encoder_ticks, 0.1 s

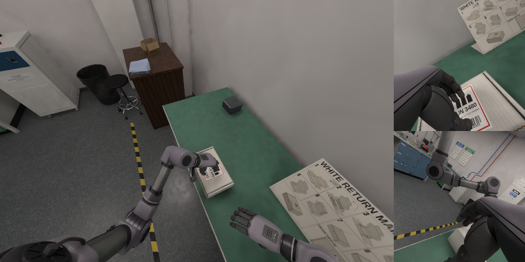R joints -11 29 120 -97 83 114, 290 -131 1023, 3 34 -94, 8 94 34, 74, tips 16 3 125, 25 91 126, 5 92 125, -15 91 122, -37 91 109. L joints 8 2 107 -147 85 148, 457 71 976, -4 -16 -99, -76 64 -7, 40, tips 15 -19 125, 23 -73 125, 5 -74 125, -13 -73 122, -33 -72 109. Torso joints 545. Base. Camera 225 32 1649, 52 25 -81, 44 -90 0
1926,2381,3409,941,2988,3339,74,16,3,125,25,91,126,5,92,125,-15,91,122,-37,91,109,2134,2075,3260,380,3015,3737,40,15,-19,125,23,-73,125,5,-74,125,-13,-73,122,-33,-72,109,545,0,0,2048

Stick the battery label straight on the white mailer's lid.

1926,2381,3409,941,2988,3339,73,15,2,125,24,91,126,5,91,125,-15,91,122,-37,90,109,2122,2047,3245,324,2996,3701,36,15,-21,125,23,-72,125,5,-72,125,-13,-72,122,-33,-72,109,545,0,0,2048
